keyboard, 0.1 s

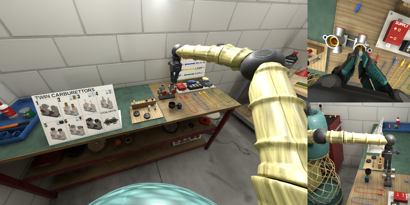R 172 412 807, 0 100 0, 96 0 28, 11. Camera 591, 0 63 78, 100 0 0

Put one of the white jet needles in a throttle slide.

> a1 f5 x2
